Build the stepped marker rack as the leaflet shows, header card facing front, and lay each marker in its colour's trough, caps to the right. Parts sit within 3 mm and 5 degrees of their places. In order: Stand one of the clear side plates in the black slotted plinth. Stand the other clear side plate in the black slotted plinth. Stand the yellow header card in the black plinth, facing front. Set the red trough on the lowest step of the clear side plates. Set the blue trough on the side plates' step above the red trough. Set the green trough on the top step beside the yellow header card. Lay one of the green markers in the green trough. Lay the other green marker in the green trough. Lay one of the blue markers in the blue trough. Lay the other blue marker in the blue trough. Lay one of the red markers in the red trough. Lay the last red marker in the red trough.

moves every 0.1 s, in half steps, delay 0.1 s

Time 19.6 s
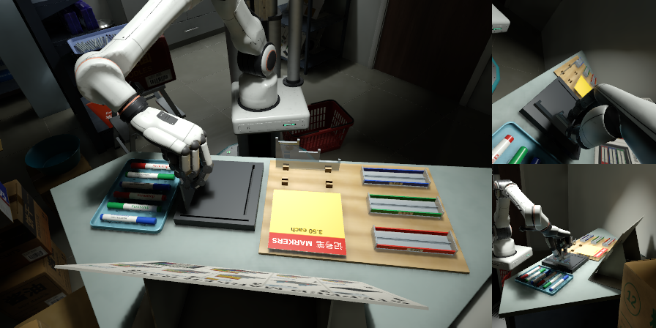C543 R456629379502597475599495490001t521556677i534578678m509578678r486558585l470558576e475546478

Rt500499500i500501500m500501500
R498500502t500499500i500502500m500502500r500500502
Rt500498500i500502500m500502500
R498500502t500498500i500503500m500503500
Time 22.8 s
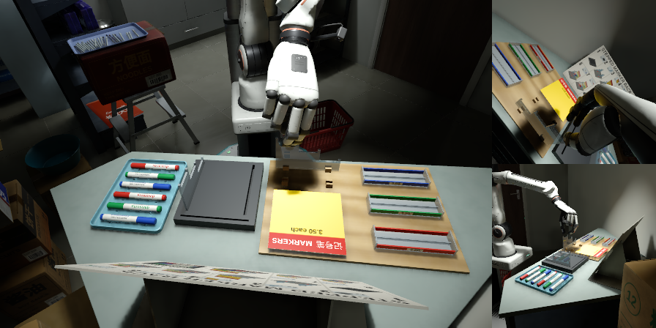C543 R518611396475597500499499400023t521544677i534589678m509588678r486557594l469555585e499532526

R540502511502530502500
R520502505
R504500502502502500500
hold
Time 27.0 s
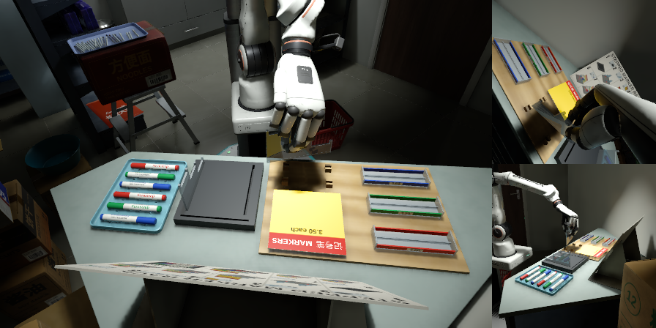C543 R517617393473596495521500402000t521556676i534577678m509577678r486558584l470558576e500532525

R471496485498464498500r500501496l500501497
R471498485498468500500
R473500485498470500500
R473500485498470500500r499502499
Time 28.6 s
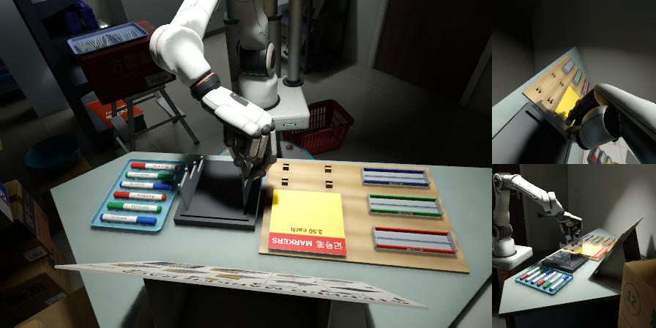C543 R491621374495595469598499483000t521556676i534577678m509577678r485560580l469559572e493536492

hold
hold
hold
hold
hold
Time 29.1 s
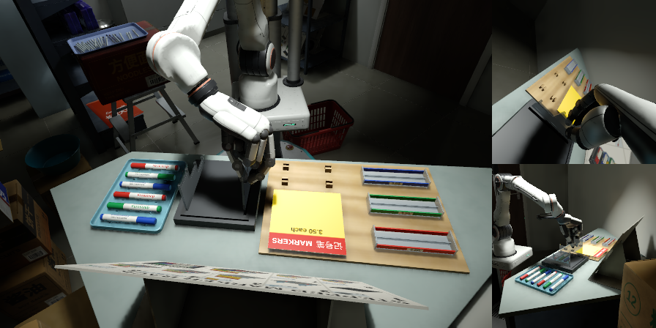C543 R491622374496595470599500485000t521556676i534577678m509577678r485560580l469559572e491537489

R502498502
hold
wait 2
R498500502498498500500
R496504502498498498500
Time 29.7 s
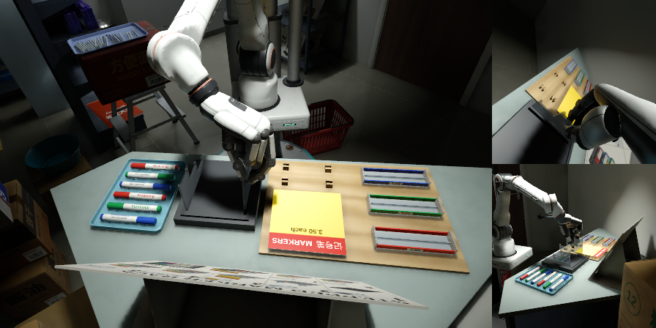C543 R491622374496595469599500485000t521556676i534577678m509577678r485560580l469559572e492537489

R494508502498498496500
R492508502496496496500t502513496i498494498m499492496r500501499
R494508502
R500506502
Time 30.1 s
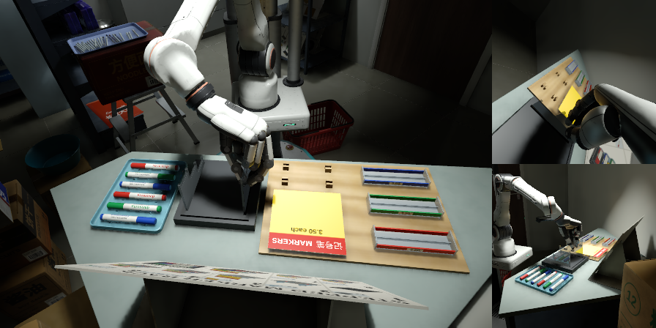C543 R490624374499594467599497487000t522556676i534578678m509577678r485561580l469559572e491538489

R502506502
R500506504
R500506504
R500504504
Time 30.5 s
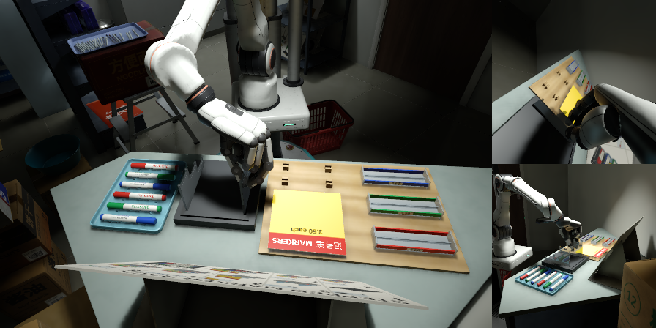C543 R490626374499594467599497487000t522556676i533578678m509577678r486561579l469559572e490538488

R500506502502500498500
R498508500504500498500
R498510498506500500500
R500510498504500500500
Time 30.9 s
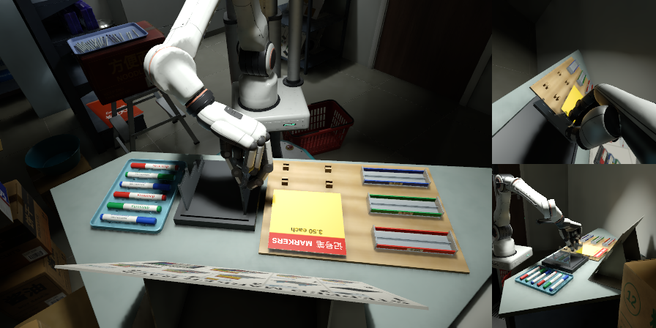C543 R490628374500595469599496487000t522556676i533577678m509577678r486561579l469559572e490538487

R500508498504500500500
R500508500
R500508500
hold
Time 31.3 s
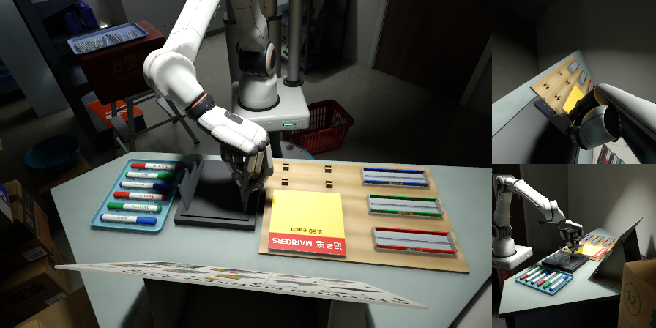C543 R490629374500596472599497487000t522556676i533577678m509577678r486561579l469559572e489539485

hold
R500498502498500500500
R500490502496500500500
R500482504494500500500
R500476504494500500500
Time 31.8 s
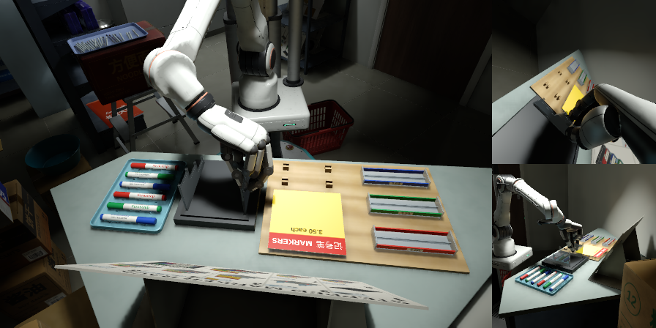C543 R490628374500596470599497487000t522556676i533577678m509577678r486561579l469559572e489539485

R500476504494500500500
R500480502
R500488502
R500494502
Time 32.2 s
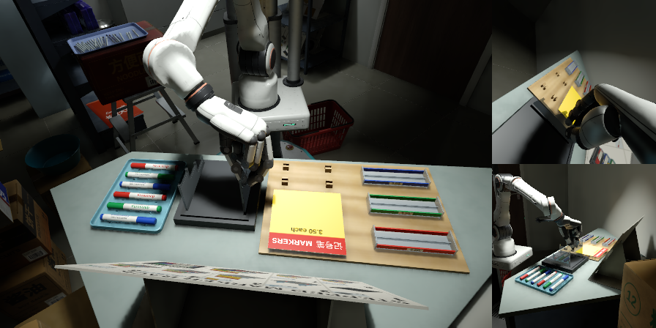C543 R490624374499594467599496488000t522556676i533578678m509577678r486561579l469559572e490538488

hold
hold
R498500504496498502500
R498502506490496504500
R498504506488496504500
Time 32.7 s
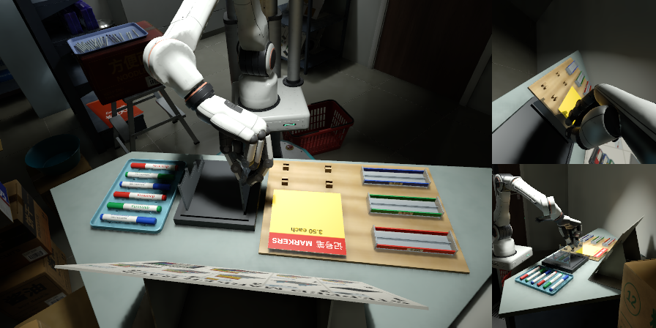C543 R490624374499594465599497489000t522556676i533578678m509577678r486561579l469559572e491538489

R500506504
R502508502t500513496i499494498
R502506502
R500504504
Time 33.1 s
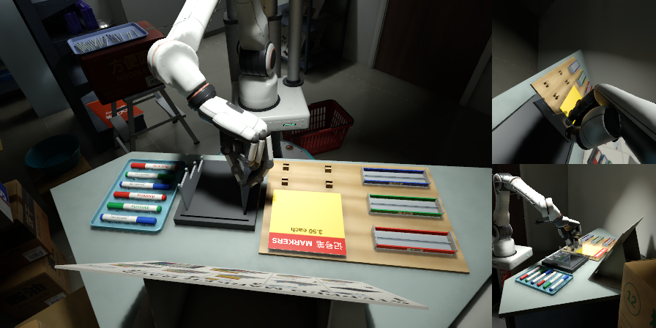C543 R490626374498592462599498490000t522556677i533578678m509577678r486561579l469559572e491537491

R500502504
R500504504502500498500
R500506500504500498500
R498510498506500500500
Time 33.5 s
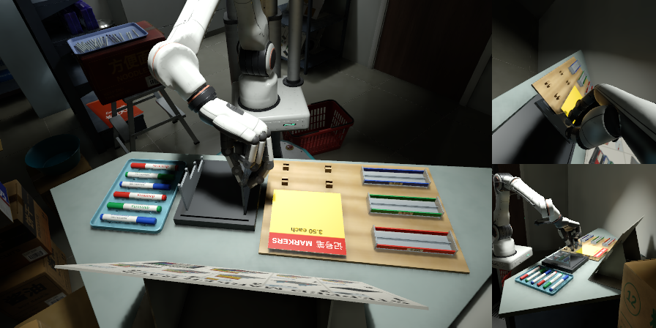C543 R490627375499593463599498490000t521556677i533578678m509577678r486561579l469559572e491537490

R500510498506500500500
R500508498504500500500
R500508500
R500506500
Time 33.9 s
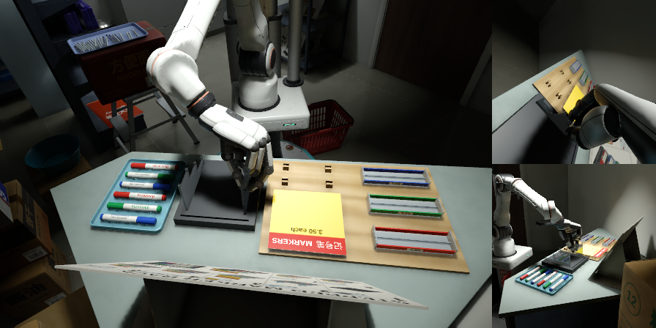C543 R490630374499594466599498490000t521556677i533578678m509577678r486561579l469559572e490538487

R500502502
hold
hold
hold
Rt500511496i499495498m499494497
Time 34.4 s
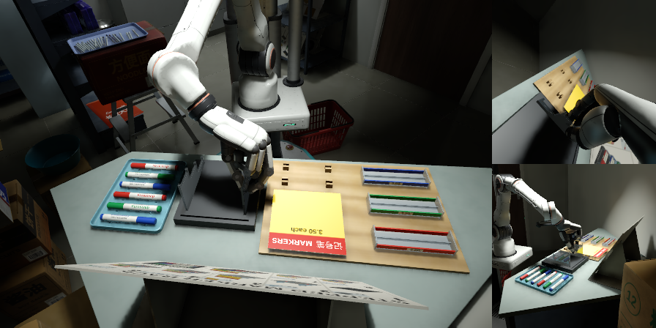C543 R490630374498594466599498490000t521556677i533578678m509577678r486561579l469559572e490538487

Rt500505498i500498499m500497498
R500500502t500499500i500501500m501500500
Rt500499500m500501500
Rt500499500i500502500m500502500
Rt500498500i500502500m499503500
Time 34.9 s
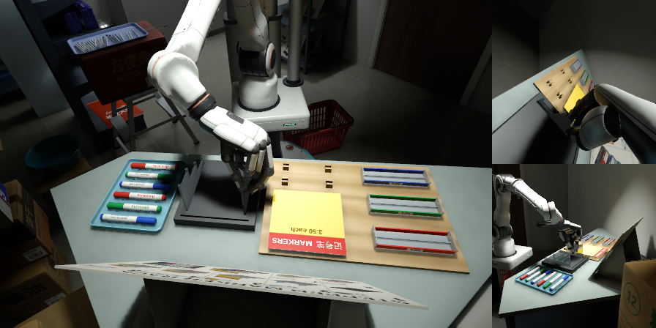C543 R490631374499594466599498490003t521554677i533579678m509578678r486561579l469559572e490538487

Rt500496500i500504500m500504500
Rt500491500i500508500m500509500r500500504l501498505
Rr500498505l500498504
Rt500495500r500497510l501497508
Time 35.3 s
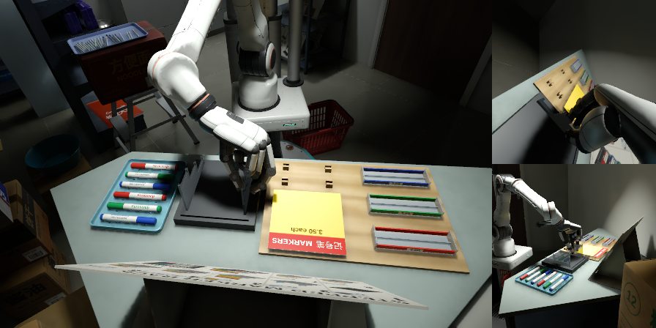C543 R490631374499594466599498490016t521548677i533585678m509585678r486560582l469558575e490538487

Rr500499506l500499505
Rr500500505l501500504
Rr500500503l501500502
Rr500500503l501500502
R498500502l500500502
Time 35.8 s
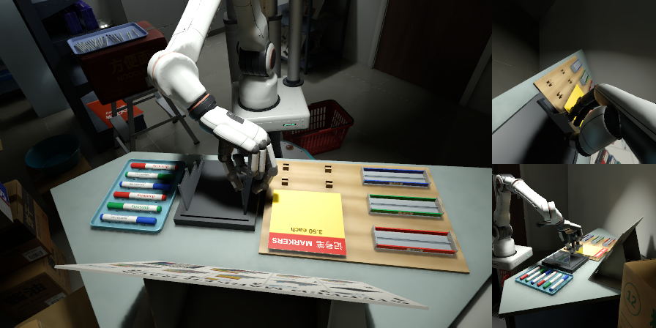C543 R490631374499594466599498490022t521545677i534588678m509588678r486559590l469556581e490538487

Rr500499502l500500502
hold
Rr500499502l501499501
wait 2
R500472502
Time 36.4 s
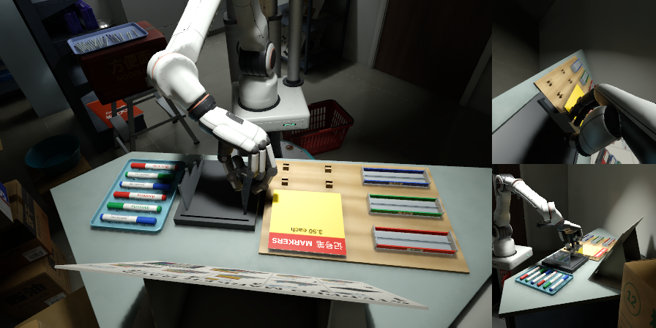C543 R490631374499594466599498490022t521545677i534588678m509588678r486557594l470555584e490538487

R502434500
R510406490502500500500
R521402473506502500500
R544436442510504500500
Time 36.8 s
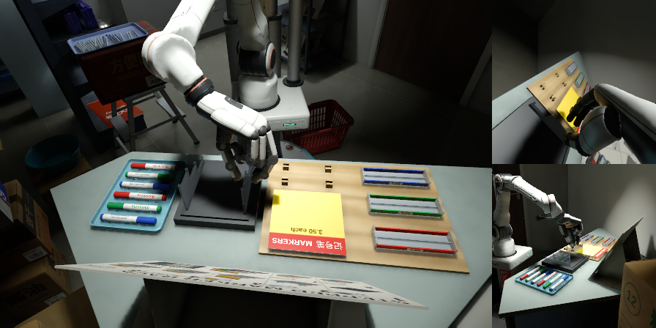C543 R491619373499594466599498490022t521545677i534588678m509588678r486557594l470555584e491538489

R571486413514506499500
R584534399516506499500
R582552399512506500500
R575566409510506500500
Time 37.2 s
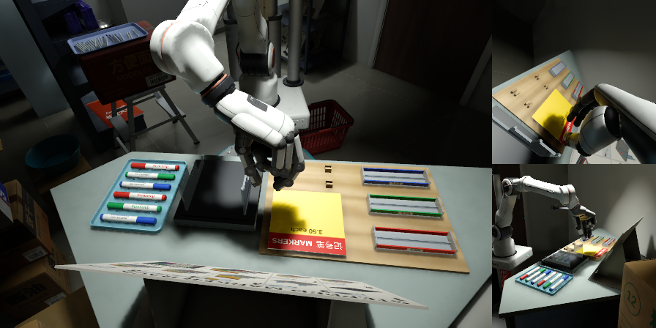C543 R504614357498597477599499486022t521545677i534588678m509588678r486557594l470555584e492545472

R565574424508506500500
R550572440504506498500
R538558455502504498500
R523534473
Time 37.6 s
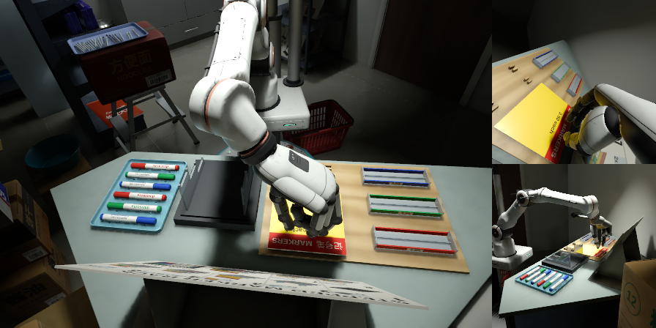C543 R517629340497599486598501482022t521545677i534588678m509588678r486557594l470555584e495561453

R510514490
hold
hold
hold
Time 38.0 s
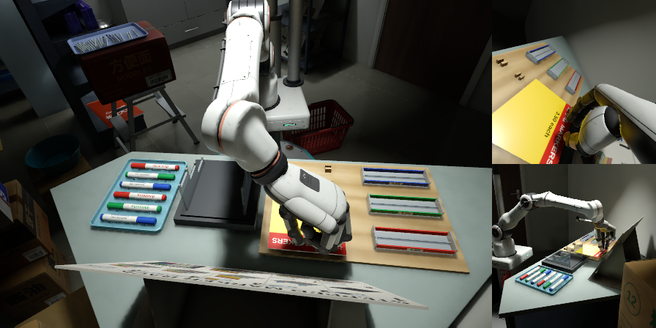C543 R521633336497599487598500481022t521545677i534588678m509588678r486557594l470555584e496565449

hold
R498498500
hold
R498498500
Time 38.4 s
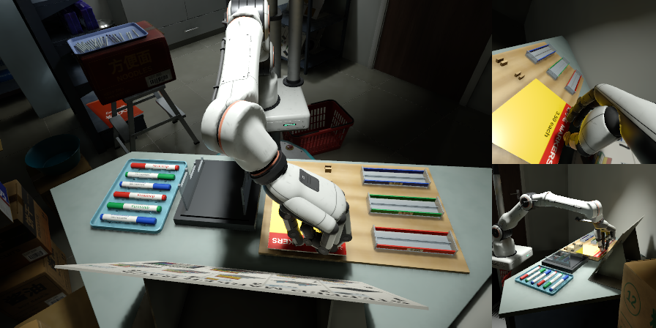C543 R521633336497599486598500481022t521545677i534588678m509588678r486557594l470555584e496565449

hold
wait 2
Rt500494502i501509501m500503501
Rt499468503i502539499m500523501r499500508l500500503
Rt499436495i501572486m500559494r496523547l500503530
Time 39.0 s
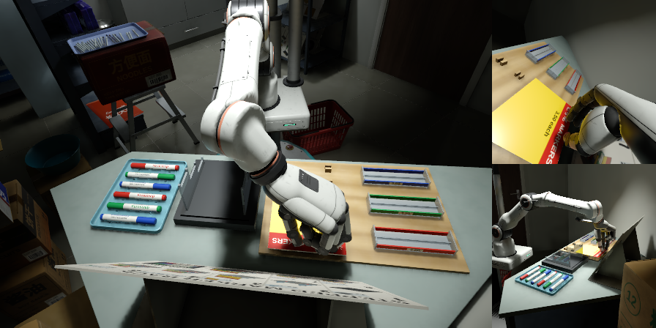C543 R520633336497599486598500481029t521541678i534593679m509590678r486557594l470555584e496565449

Rt500418476i499575476m498581478r495576564l494541562
Rt499436472i495556472m497567474r494622538l486598548
Rt499465478i495527482r498606502l484619500
Rt501488490i497513490m498513490r502557483l488583471
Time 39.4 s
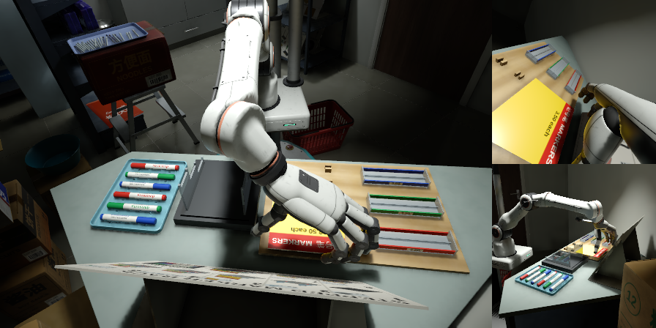C543 R520633336497599486598500481136t519454657i532677654m507674657r480652658l460622650e496566449

Rt502496495i499505496m499508494r503517490l500528478
Rt501500498i500500501m500501501r502502500l504502497
R498502502t500507503i500492508m500493508r501494508l507491510
R498506504t500510509i500487512m500488512r500488512l503494507
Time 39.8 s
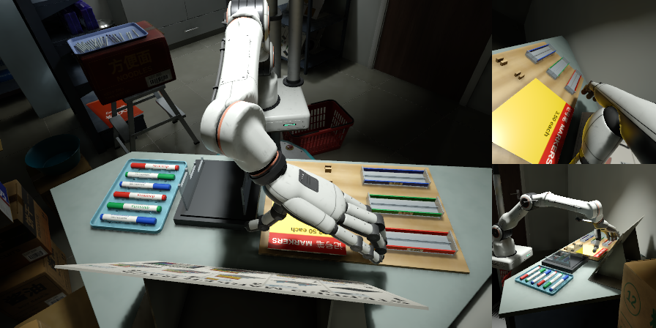C543 R520633336497599486598500481136t521448650i530683649m506683652r482685645l457674622e496565449

R496508504t500513511i500487512m500487511r500487512l502492508
R496506502t500512510i500488511m500488511r500487511l501494505
R496506502t500512508i500489509m500490508r500488510l500493506
R498508502i500495504m500495504r500495504
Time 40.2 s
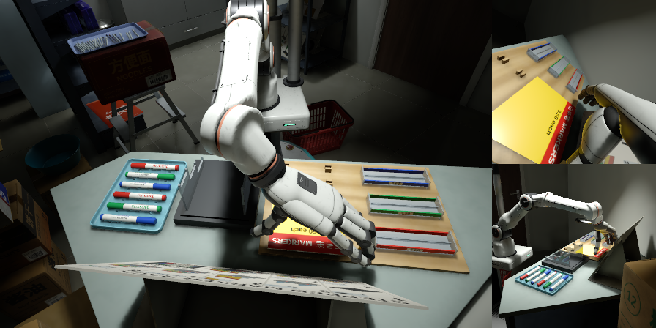C543 R520635336497599486598500481136t521463662i530668664m506667667r483669660l461661636e496565449

R498508504t500505503i500495503m500497502r500496503
R496508504t500502502
R496508502t500500501i499500500m500499500
R498508502t500493496i500498501m500498501
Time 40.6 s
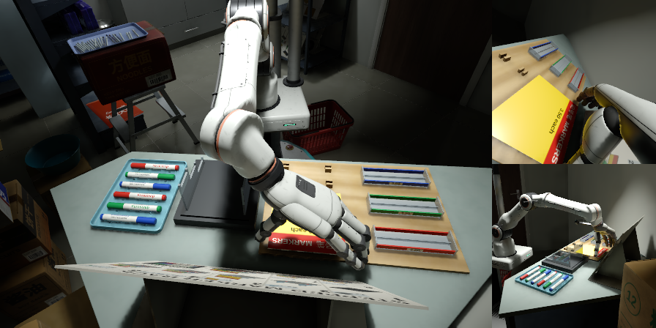C543 R519638337497599486598500481136t521471668i530661668m506662670r483663664l461656640e496565449

R500508502t500496496i500500501m500499500
R500508502t500502500m500500501
R500510502t500506503i500500499m500500499
R500510502t500501500i500499500m500501500
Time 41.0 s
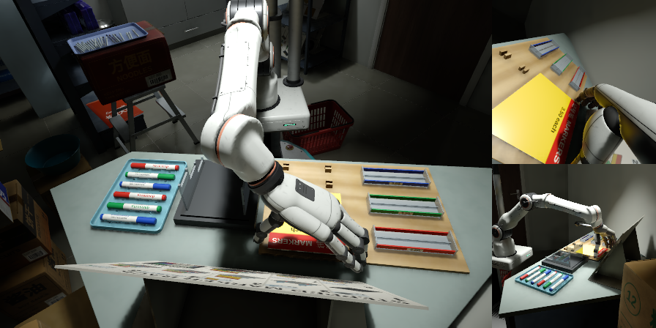C543 R519640336497599486598500481136t521469666i530662669m506662670r483663664l461656640e496565449

R500508502t500501501i500501500
R498508502t500503501i500498502m500499501
R498508502t500509503i500495502m500497500
R500498502t501500500i500499500m499500500
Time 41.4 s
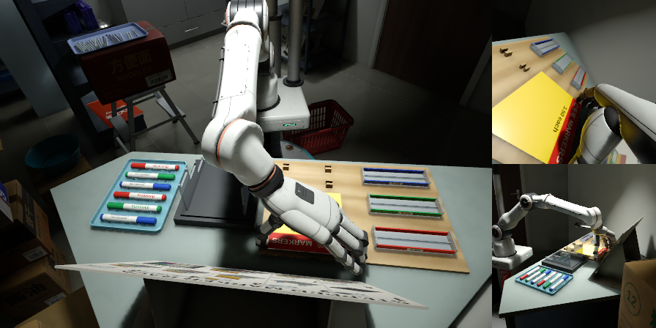C543 R519642337498599486598500481136t521473668i530661670m506662670r483663664l461656640e495566449

R498496502t500497499i500501499m500501500
Rt500495499m500501500
Rt500498500
hold
Rt500501500
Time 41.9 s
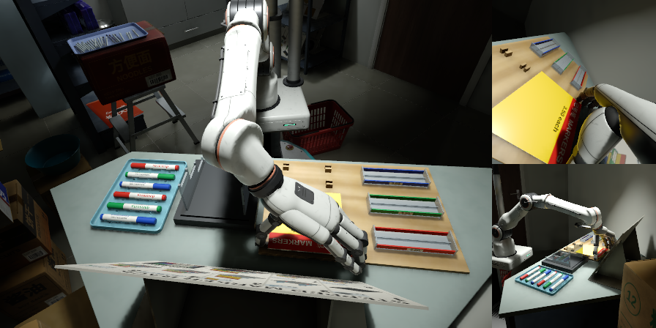C543 R519642337497599486598500481136t522471668i530661669m506662670r483663664l461656640e495566449

hold
R500494502
R500492502
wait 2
Rl499500500
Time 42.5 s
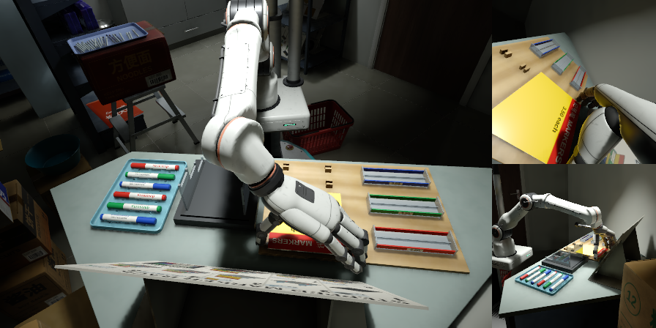C543 R519641337497599486598500481136t521472667i530661669m506662670r483663664l461656640e496565449

Rt500506504i500495504m500494504r500494504l500493505
Rt500511507i500489507m500489507r500489507
Rt500504502i500499500m500500499r500495504l500501500
Rt500507502i500497501m500498500r500495503l499500500
Rt500510502i500496500m500499499
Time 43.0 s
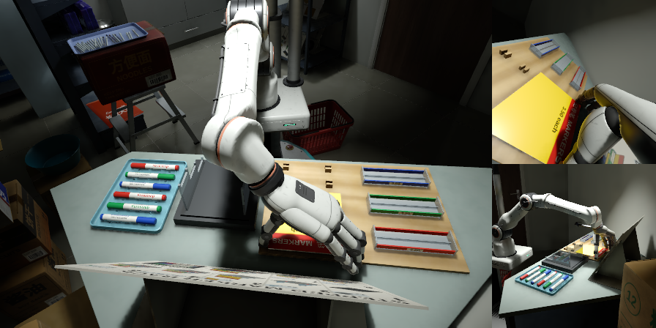C543 R520641337497599486598500481136t521477672i530656673m506655675r483655670l461650644e496565449

Rt500508502i500494502l500499501
R498482504i500493502
R498456506
R500426512496500500500i499493503
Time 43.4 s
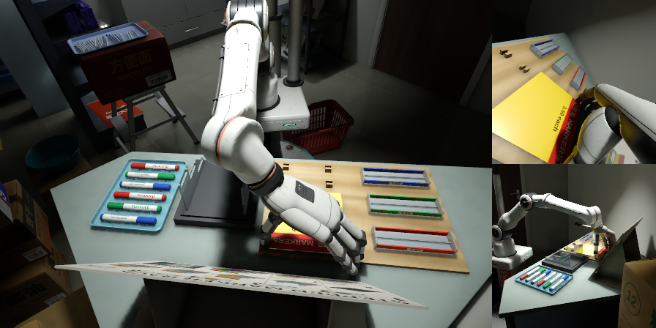C543 R519640337497599486598500481136t521480672i530657671m506655673r483653671l460649644e496565449

R499408516488500500500t500504501
R492402504474500503500
R483402483460500505500
R479410469452500508500
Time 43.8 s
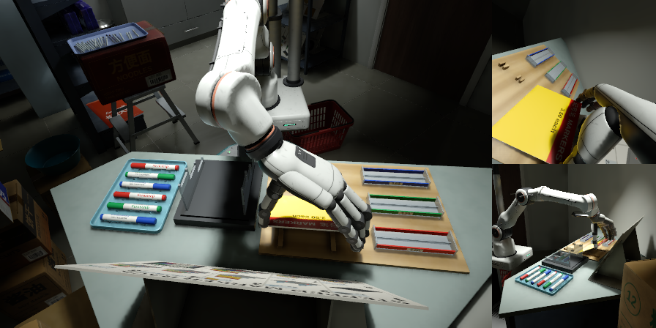C543 R519621338496597475598499481136t521482673i530658672m506654673r483653671l460650644e496556458

R475414461450500508500
R463422465450500506500
R443432472454500506500
R421454485466500505500
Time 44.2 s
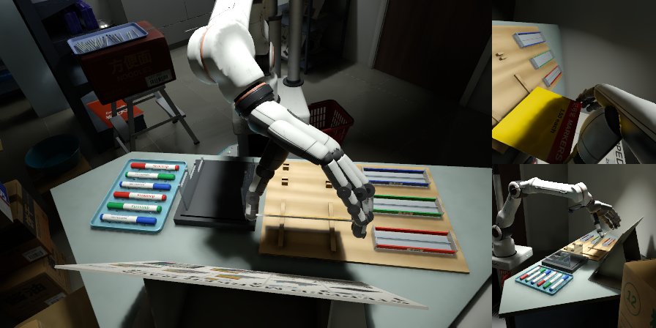C543 R513602328491582443598497481136t521482673i530658672m506654673r483653671l460650644e496547469

R404480500482500503500t500503500i500491503
R394500512492500502500
R393510520
R401520528496500500500
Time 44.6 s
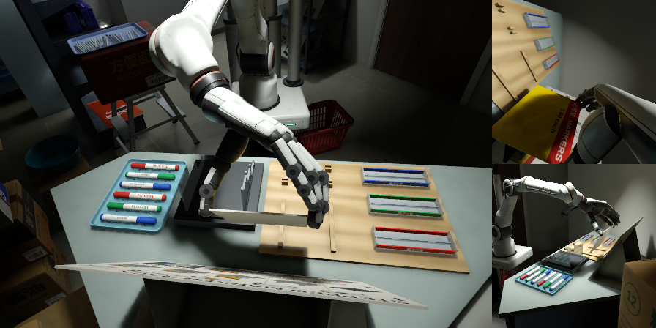C543 R492596327489571430598497482136t521481672i530658672m506654673r483653671l460650644e490545474

R405528534494500500500
R419528535494502502500
R439526532496502502500
R465518523496500502500
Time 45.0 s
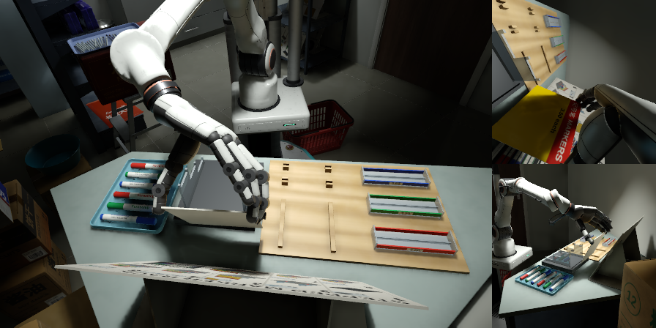C543 R472601333489567427598496482136t521481672i530658672m506654674r483653671l460650644e484544477

R484508513
R496502504
hold
hold
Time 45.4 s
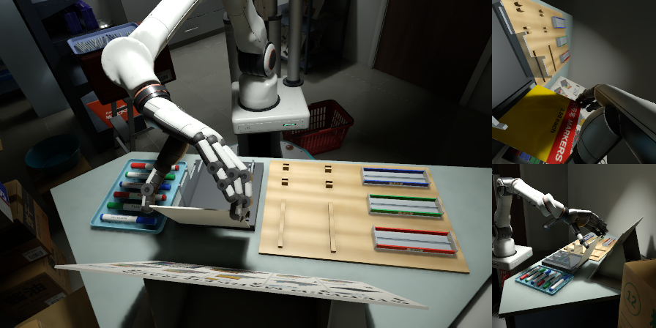C543 R467604336489565425598497483136t521481672i530658672m506654674r483653671l460650644e483543479

hold
hold
hold
R502498504
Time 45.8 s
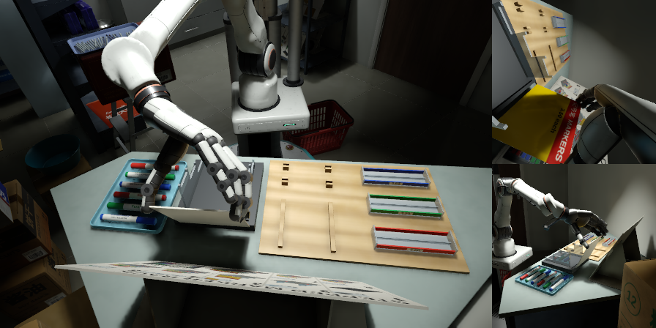C543 R467604336489566425598497482136t521481672i530658672m506654674r483653671l460650644e483543479

hold
hold
Rt500502501i499491503
hold
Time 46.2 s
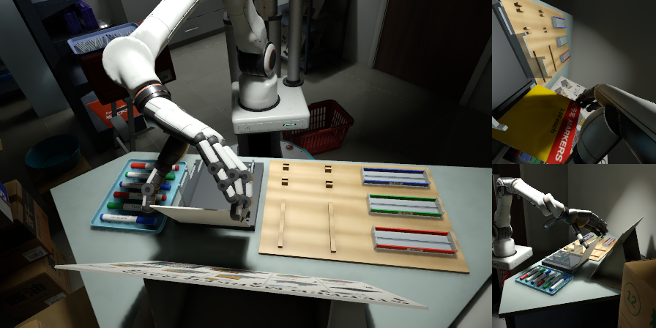C543 R467604336489566425598497482136t521481672i530658672m506654674r483653671l460650644e483543479

hold
R500498508
R497496518500502498500
R495494524
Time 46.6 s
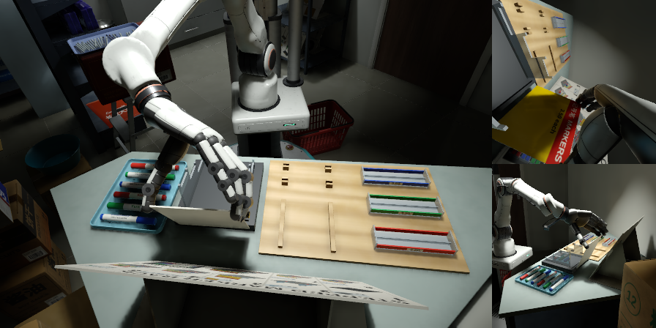C543 R467604336489566426598497482136t522480672i530657672m506654674r483653671l460650644e483543479

R495494524
R497500518502500498500
R498506512
R500510506
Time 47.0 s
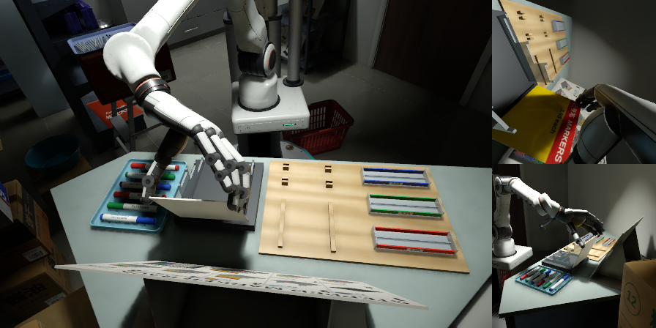C543 R466603341489566426598495481136t522480672i530657672m506654674r483653671l460650644e484541483

R502506504
R500502504
R498500508
R498498512502500502500
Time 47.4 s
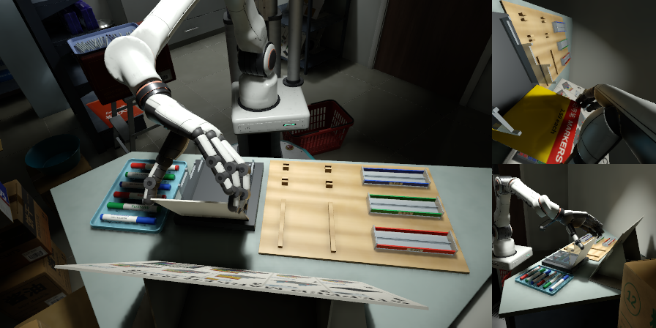C543 R466605342489566426598495481136t520480672i530657672m506654674r483653671l460650644e484541483

R504496512502500504500
R507496518504500504500
R507492528506500502500
R505492526
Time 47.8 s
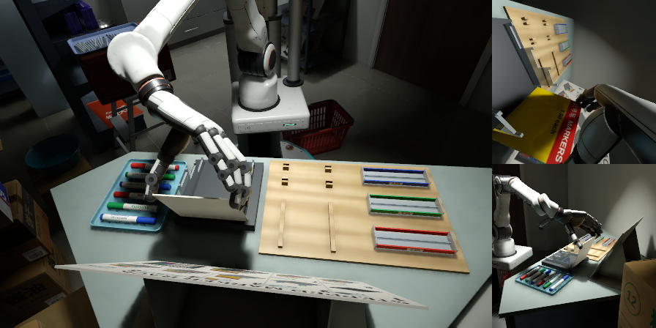C543 R467605344488567427598498481136t521480672i529657672m506654674r483653671l460650644e485540485

R501496514502500498500
hold
hold
R500500504
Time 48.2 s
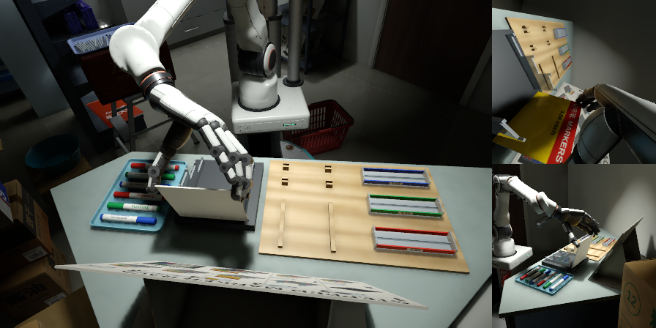C543 R467604347488569428598497481136t520480672i529657672m506654674r483653671l460650644e486539487

R502500512502500500500
R503498520504500500500
R503498528
R503500532502500500500
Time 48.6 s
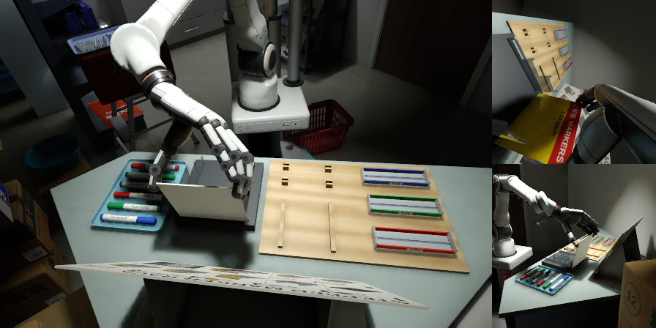C543 R468604349488570430598498481136t520480672i529657672m506654674r483653671l460650644e487538488

R503504532
R503504528
R503504522
R503504516
